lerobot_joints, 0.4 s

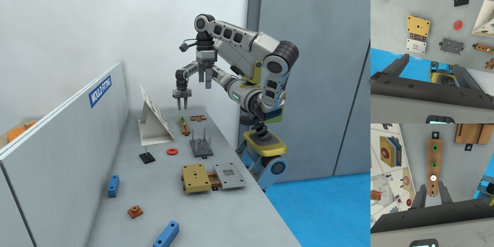R joints 134 57 -125 120 -68 83 -51, 368 -242 138, 0 0 -100, -96 -26 0, 31. L joints -16 141 54 90 -37 109 -138, 333 228 394, 0 0 -100, 0 -100 0, 110. Torso joints 358. Base. Camera 524 1054 568, -12 -92 -38, -99 14 -3
{"right_j1.pos": 134.1, "right_j2.pos": 57.3, "right_j3.pos": -124.7, "right_j4.pos": 119.5, "right_j5.pos": -68.5, "right_j6.pos": 82.8, "right_j7.pos": -51.4, "right_grip.pos": 28, "left_j1.pos": -15.7, "left_j2.pos": 141.3, "left_j3.pos": 54.1, "left_j4.pos": 89.6, "left_j5.pos": -37.4, "left_j6.pos": 109.5, "left_j7.pos": -138.2, "left_grip.pos": 100, "t1.pos": 357.5, "forward.pos": 0.0, "left.pos": 0.0, "turn_left.pos": 0.0}

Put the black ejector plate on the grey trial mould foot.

{"right_j1.pos": 125.6, "right_j2.pos": 65.0, "right_j3.pos": -124.9, "right_j4.pos": 122.4, "right_j5.pos": -78.8, "right_j6.pos": 80.7, "right_j7.pos": -39.7, "right_grip.pos": 28, "left_j1.pos": -15.6, "left_j2.pos": 141.2, "left_j3.pos": 54.1, "left_j4.pos": 89.5, "left_j5.pos": -37.4, "left_j6.pos": 109.6, "left_j7.pos": -138.3, "left_grip.pos": 100, "t1.pos": 357.0, "forward.pos": -0.3, "left.pos": 0.0, "turn_left.pos": 0.0}
